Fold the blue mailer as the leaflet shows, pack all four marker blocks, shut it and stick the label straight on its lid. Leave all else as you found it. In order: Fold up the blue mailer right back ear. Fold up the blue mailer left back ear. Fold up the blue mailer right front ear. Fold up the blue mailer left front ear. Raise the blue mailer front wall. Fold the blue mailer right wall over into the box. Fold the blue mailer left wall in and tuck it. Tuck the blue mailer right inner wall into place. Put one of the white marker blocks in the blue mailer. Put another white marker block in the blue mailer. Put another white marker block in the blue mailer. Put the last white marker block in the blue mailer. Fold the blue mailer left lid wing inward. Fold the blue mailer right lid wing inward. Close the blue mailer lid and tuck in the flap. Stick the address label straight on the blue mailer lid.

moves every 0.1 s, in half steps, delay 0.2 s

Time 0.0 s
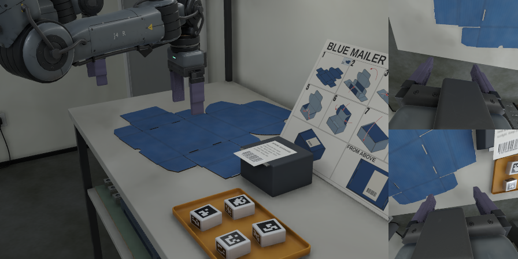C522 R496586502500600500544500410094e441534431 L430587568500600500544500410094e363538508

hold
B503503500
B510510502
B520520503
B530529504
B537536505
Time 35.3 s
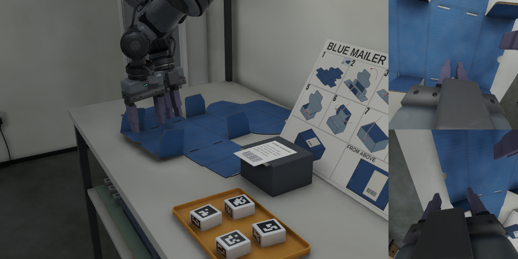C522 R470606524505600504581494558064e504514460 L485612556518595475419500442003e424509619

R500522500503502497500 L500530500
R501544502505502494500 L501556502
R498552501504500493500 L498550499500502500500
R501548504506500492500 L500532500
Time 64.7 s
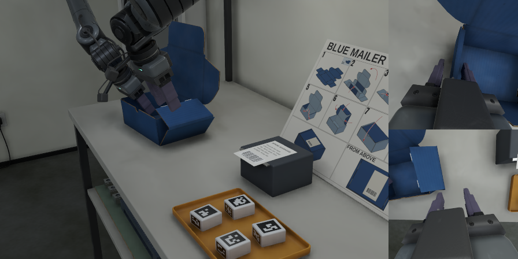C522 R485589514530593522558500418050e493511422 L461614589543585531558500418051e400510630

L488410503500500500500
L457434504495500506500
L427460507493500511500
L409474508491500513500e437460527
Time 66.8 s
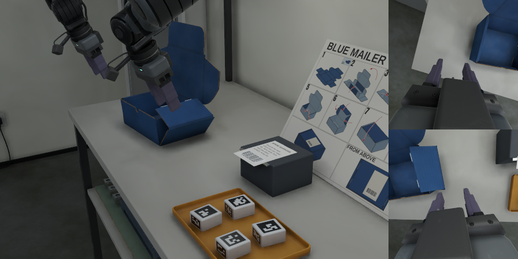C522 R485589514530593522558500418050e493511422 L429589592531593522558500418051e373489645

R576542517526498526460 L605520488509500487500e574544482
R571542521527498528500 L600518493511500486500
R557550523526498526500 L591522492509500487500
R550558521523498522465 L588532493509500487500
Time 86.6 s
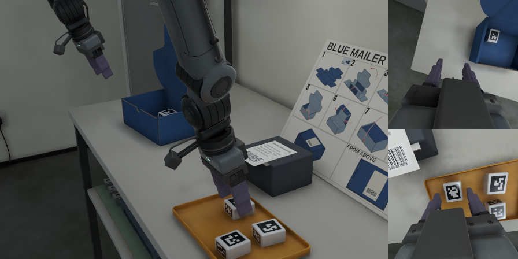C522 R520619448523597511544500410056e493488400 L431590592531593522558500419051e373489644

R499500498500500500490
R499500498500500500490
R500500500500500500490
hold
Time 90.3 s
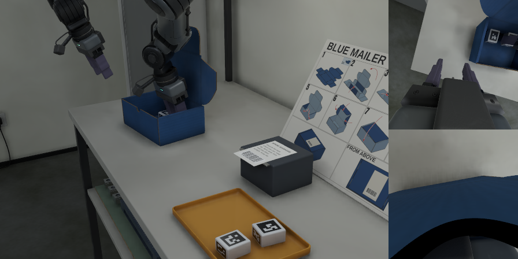C522 R488620564521597514557500418041e491519486 L430590592531593522558500419051e373489644

hold
hold
R500492500
R500444500
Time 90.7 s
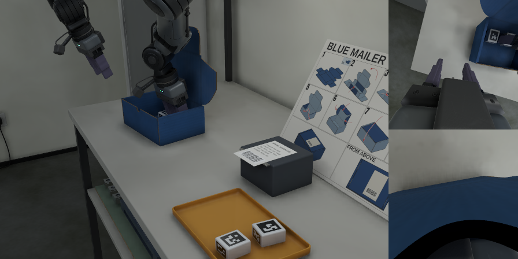C522 R488620564521597515557500418058e491519486 L431590592531593522558500419051e373489644

R501394498e528488473
R511378480e529488464
R521392458e526494455
R535436421e530494424
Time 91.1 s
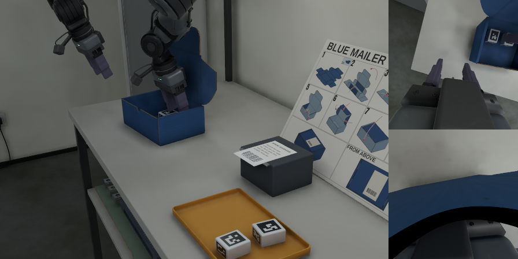C522 R487605564520597515557501418058e496517480 L431589592531593522558500419051e373489644

R549476390e535488394
R554496373e534478375
R552502374e527470371
R542502375e516462372
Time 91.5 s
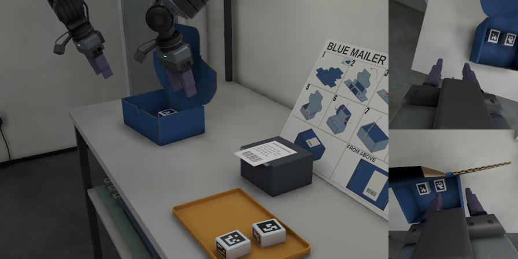C522 R496593544521597515557500418058e503514458 L430590592531593522558500419051e373489644

R535502373e508454372
R524502370e498446371
R513502369500502500500e486440375
R509504368e477434380
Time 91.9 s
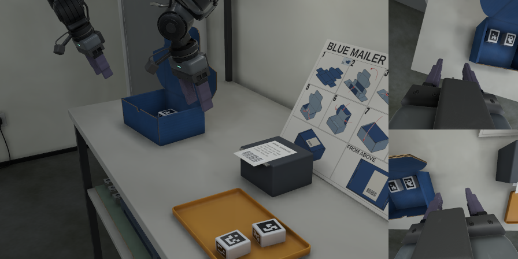C522 R505593516521597515557500418058e505504429 L431589592531593522558500419051e373489644

R507504367500502500500e471426388
R508502366
R509504368500502500500
R508504366
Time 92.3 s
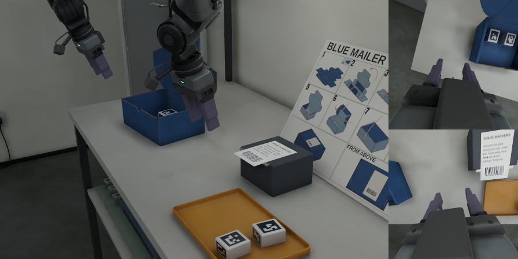C522 R506594487521597514556500417058e498488405 L430589592531593522558500419051e373489644

R507502369500502500500
R509502368
R509504368502502499500
R508504366501504498500
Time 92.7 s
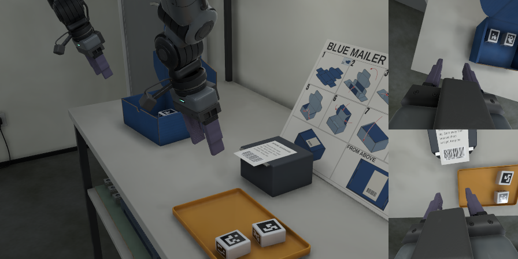C522 R508594457521597514555500416058e490471390 L430590592531593522558500419051e373489644

R507504367
R507502369500502500500
R507502377
R505502426
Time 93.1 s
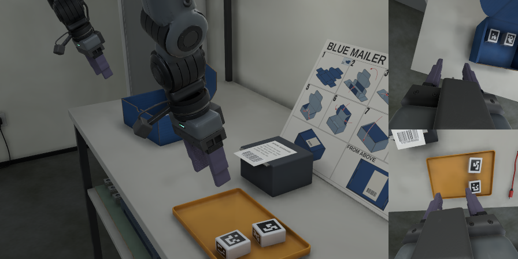C522 R509595427522597514553500415058e485458385 L430589592531593522558500419051e373489644

R501502477
hold
R501500502
R501504502498502501506
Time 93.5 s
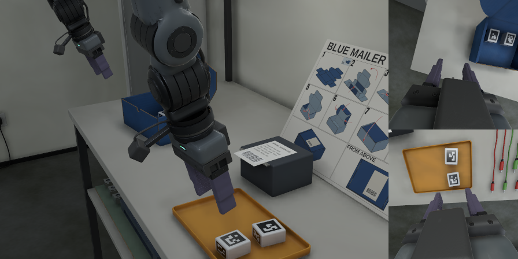C522 R510595414522597514553500415058e484455385 L430589592531593522558500419051e373489644

R507534504500504500500
R515568508500506500500
R515582510500506500500
R517578509500506500500
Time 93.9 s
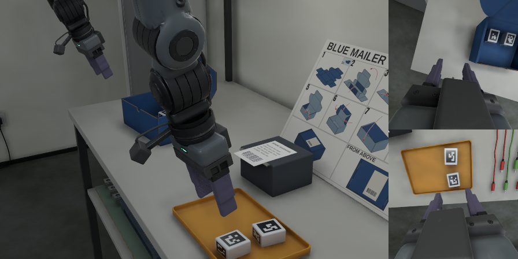C522 R511600414522597513551500414058e485463386 L431590592531593522558500419051e373489644

R514558504
R509540503500502500460
R507532502500502500460e509530516
R506530505498500501460
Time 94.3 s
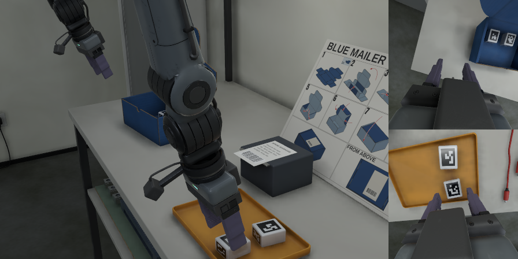C522 R515615416522597513548500413064e487476390 L431589592531593522558500419051e373489644

R506518505
R500506500500500500460
R499500496500500500490
R499500498500500500490
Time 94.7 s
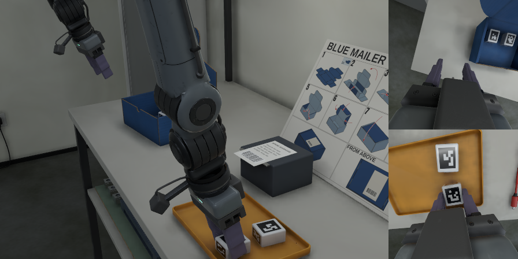C522 R516621417522597513548500412041e488480392 L431589592531593522558500419051e373489644

R500500500500500500490
hold
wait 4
R500444500
R499388504
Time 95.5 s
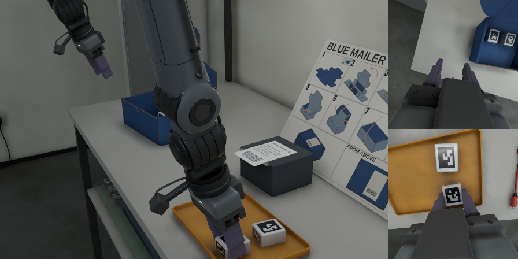C522 R516621417522597512548500412041e488480392 L431589592531593522558500419051e373489644

R500376523
R494396556500498500500
R485440596500496500500
R482478622502496499500
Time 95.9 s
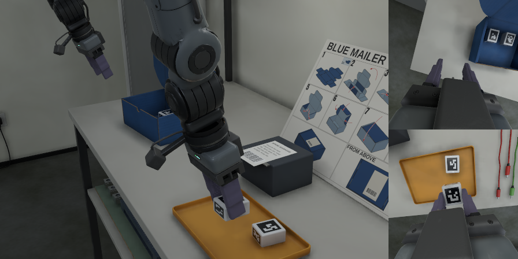C522 R515597422522597512549500413041e486460386 L431590592531593522558500419051e373489644

R481496635502496499500
R481498635500496500500
R481498633500496500500
R480498631500496500500e535574548
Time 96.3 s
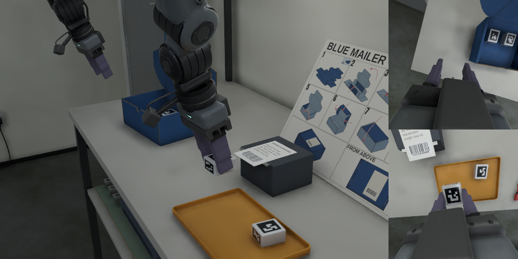C522 R511594451522597513551500414041e489469390 L430589592531593522558500419051e373489644

R479498633500496500500e541576561
R481498633500496500500
R480498631500496500500
R480498629500496500500
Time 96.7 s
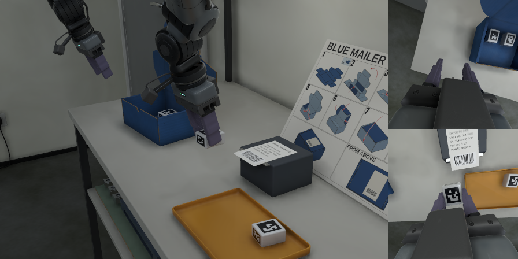C522 R507594480522597514554500416041e498486403 L431589592531593522558500419051e373489644

R480498631500496500500
R478498632500496500500e525570620
R467498629e516564627
R455498624500498500500e500560627
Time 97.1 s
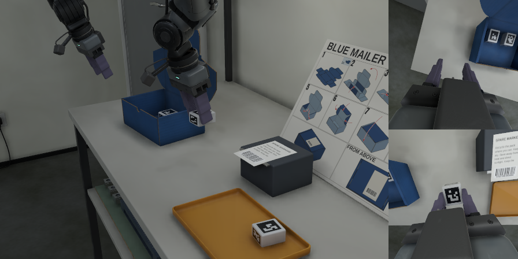C522 R502593509521597515557500418041e504503426 L430590592531593522558500419051e373489644

R438500616e485556625
R428500609e472552623
R423500608e459546623
R422498609e453536622
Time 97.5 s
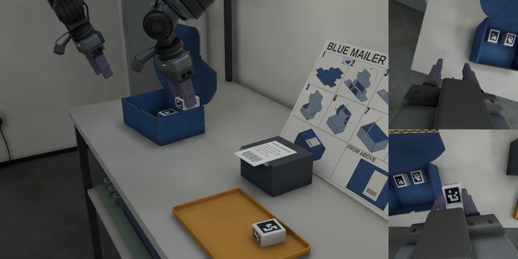C522 R490593535521597515557500418041e501516454 L431590592531593522558500419051e373489644

R422498609e446524620
R422504604e445514612
R430530594e455502595
R444560577e466494577
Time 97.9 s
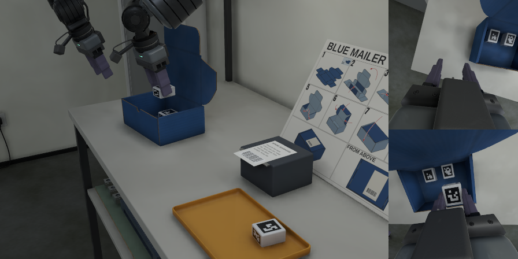C522 R473593559521597515557500418041e490522480 L431589592531593522558500419051e373489644

R467594543501498502500e481492547
R489614514e487494527
R504584499
R506542498
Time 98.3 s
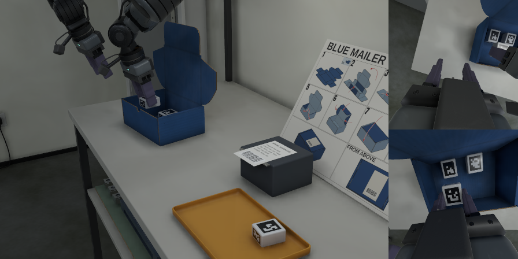C522 R465612570521597514557499418041e484520494 L430589592531593522558500419051e373489644

R504526499
R501522498500500500517
R499512498
hold
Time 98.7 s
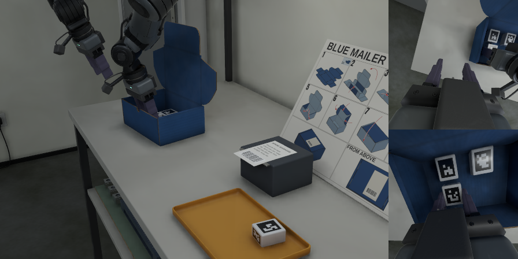C522 R465620570521597515558500418041e482521495 L431590592531593522558500419051e373489644

hold
hold
hold
R500492500
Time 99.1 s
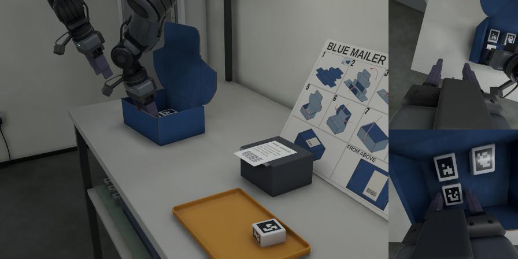C522 R465620570521597515558500418058e482521495 L431589592531593522558500419051e373489644

R498442499
R501390496e524500474
R519376480e523504464
R538394458e517510453
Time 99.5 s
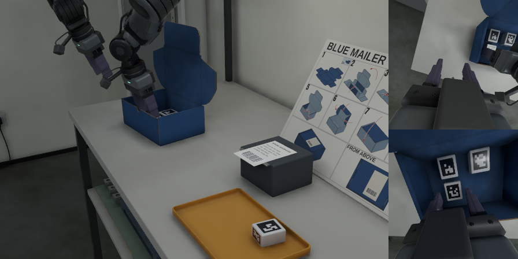C522 R465608570520597515558500418058e485521491 L430590592531593522558500419051e373489644

R558438422e530508426
R576480396e549496396
R584498383e556484379
R583500384e555472375
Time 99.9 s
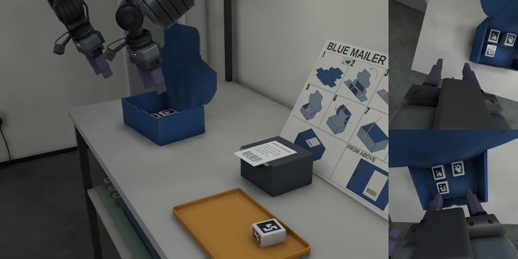C522 R476593554520597515558501418058e492522474 L430589592531593522558500419051e373489644

R581502386e548460373
R579502387e537450372
R573502380500502500500e525444372
R564502377500506500500e512440371
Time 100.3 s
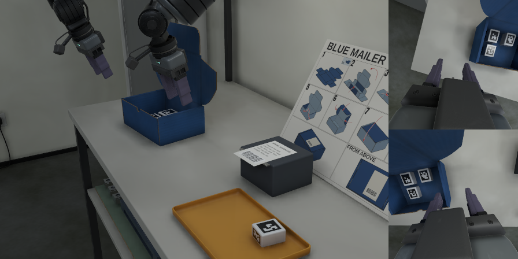C522 R494593529521597515558500418058e503513446 L431589592531593522558500419051e373489644

R549502371500508500500e498436373
R538502368500510500500e487430379
R535504365500510500500e477426388
R535504365500510500500e472422398
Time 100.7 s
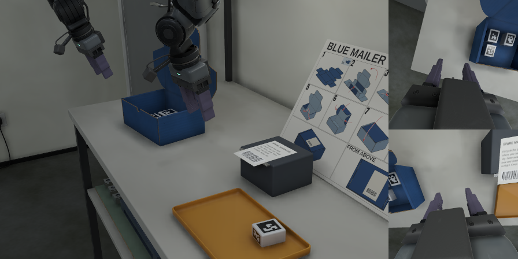C522 R506593500521597513553500415058e503499419 L431589592531593522558500419051e373489644

R535504365500510500500e468420412
R535504365500510500500e465422425
R536504366500512500500e467424437
R536504366500512500500e468428447
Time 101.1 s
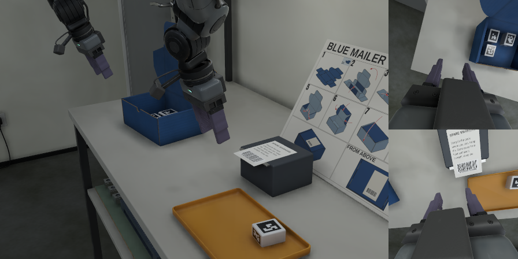C522 R513594470522597512546500411058e496481398 L431589592531593522558500419051e373489644

R536502366500510500500e471432458
R535502365499510498500
R535504365499512498500
R532504374500510500500
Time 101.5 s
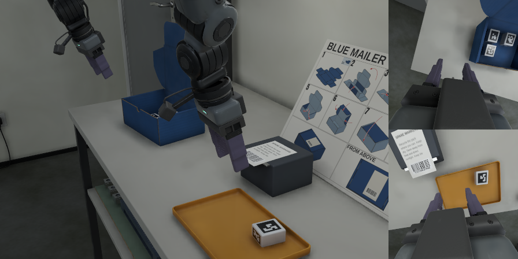C522 R521595440524597510538500408058e489467389 L431589592531593522558500419051e373489644

R521502423
R508500477500502500500
hold
hold
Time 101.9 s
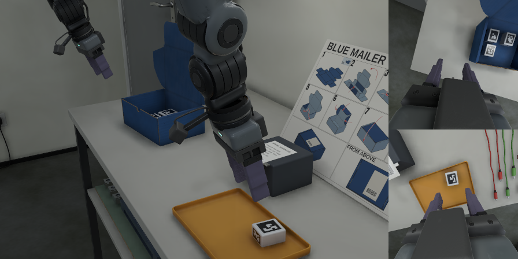C522 R526595422524597509534500406058e487461387 L431590592531593522558500419051e373489644

R509536503500500500506
R519570507
R520582513
R522578510
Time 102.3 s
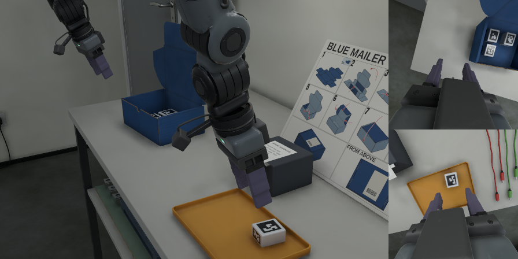C522 R528603423524597509534500406058e489468389 L431590592531593522558500419051e373489644

R516560506
R509540503500500500460
R507532502500500500460e509526518
R507530504500500500460
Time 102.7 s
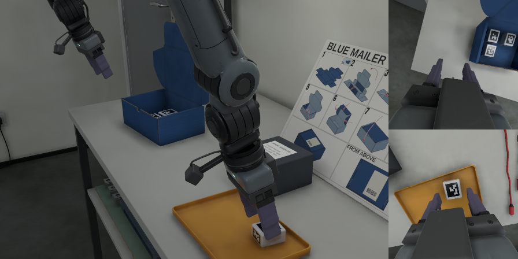C522 R531616425524597509534500406064e491481395 L430589592531593522558500419051e373489644

R507516502
R502504499
R499500498499500498460
R500500500500500500460
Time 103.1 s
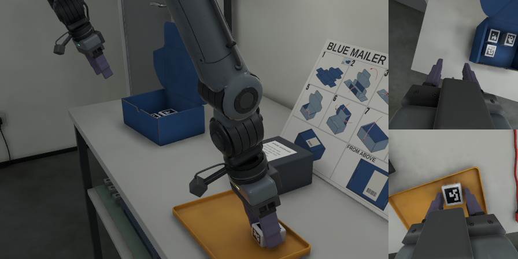C522 R532621425524597509534500406041e492484397 L430589592531593522558500419051e373489644

R499500502500500500490
R501500502500500500490
R500500500500500500490
hold
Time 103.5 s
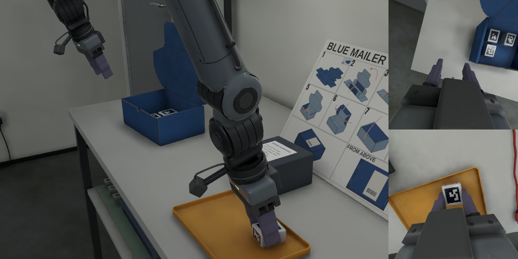C522 R532621425524597509534500406041e492484397 L431589592531593522558500419051e373489644

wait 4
R500446500
R499392502
R496378516500498500500
R484396546501496502500
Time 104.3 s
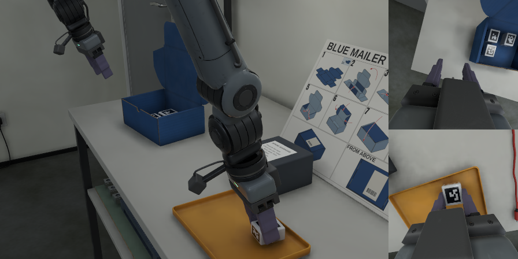C522 R532613426525597509534500406041e491475392 L430589593531593522558500419051e373489644

R470438584501494502500
R462476611500492500500
R457494623500490500500
R459498623500490500500
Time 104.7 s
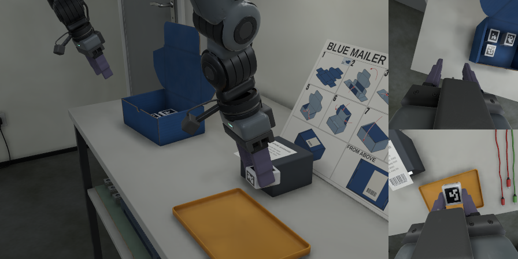C522 R528594438524597509537500407041e490468390 L431590592531593522558500419051e373489644

R459498623500490500500
R459498623500490500500e531560547
R459498623500490500500e533562557
R458498621500490500500e532566566
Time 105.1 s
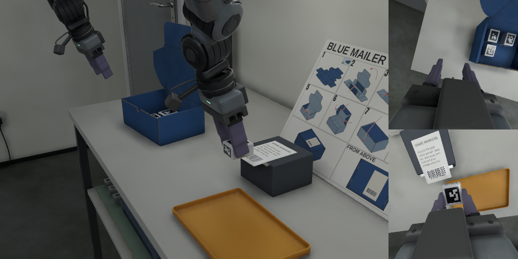C522 R519594465523597511544500410041e496481398 L431589592531593522558500419051e373489644

R458498619501490502500
R458498621501490502500
R461498622500490500500
R458498621500490500500e517564606
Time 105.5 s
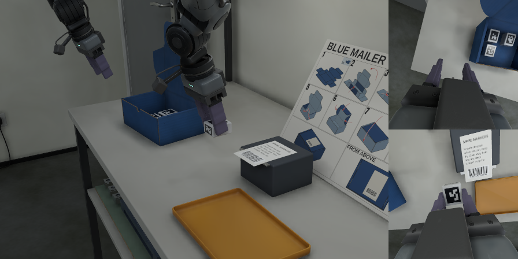C522 R510593492522597513551500414041e502496415 L430590592531593522558500419051e373489644

R452498619500492500500e510558612
R446498614500494500500e499556617
R437500610e486554617
R429500606e474550618
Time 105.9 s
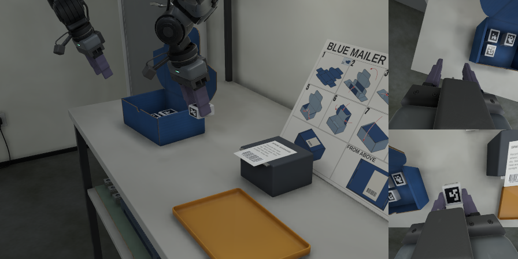C522 R500593519521597515557500418041e504510439 L431589592531593522558500419051e373489644

R426500603e464544619
R428504601e458536612
R436532588e461524593
R448564570e471512571
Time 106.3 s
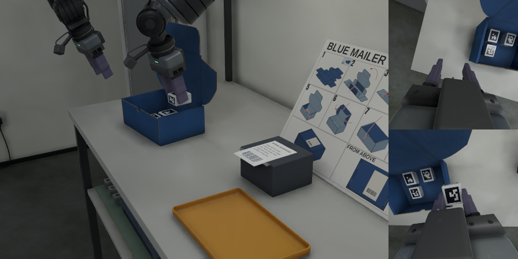C522 R485593543521597515557500418041e497519465 L430590592531593522558500419051e373489644

R470596538e486502544
R491610511e495498524
R503582497
R505542496
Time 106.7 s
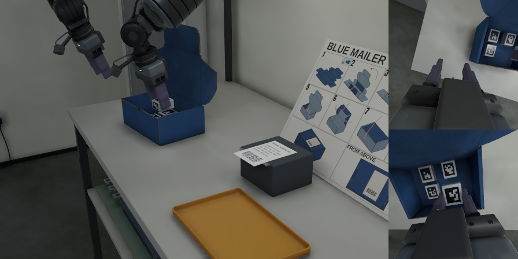C522 R475609556521597514557499418041e492521478 L430589592531593522558500419051e373489644

R503524497
R502522499500500500517
R501514498
hold
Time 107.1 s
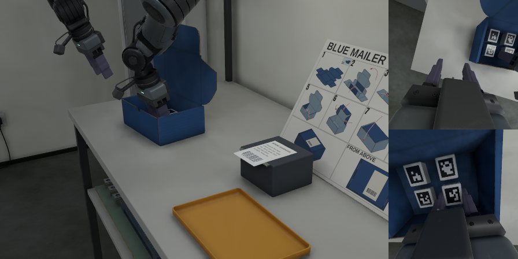C522 R476619555521597515557500418041e492521479 L431589592531593522558500419051e373489644

hold
R500500500
hold
R500490500
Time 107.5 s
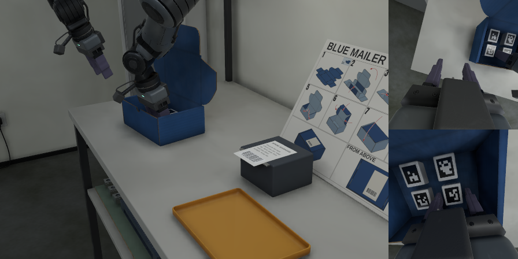C522 R476620555521597515557500418058e492521479 L431589592531593522558500419051e373489644

R498446501e511494486
R499398498e514496475
R509380487502500499500e512500463
R518388470506500500500e512502449
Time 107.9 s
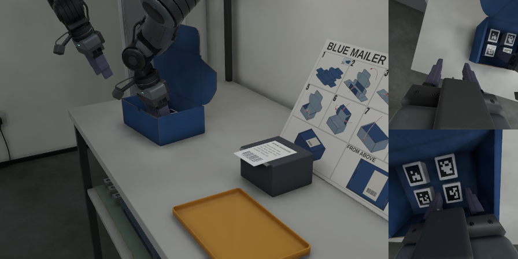C522 R475612555521597515557500418058e493521476 L430589592531593522558500419051e373489644

R536424439515502500500e534484404
R552460408521502500500e559454355
R557478389523502500500e561424332
R556482387523502501500
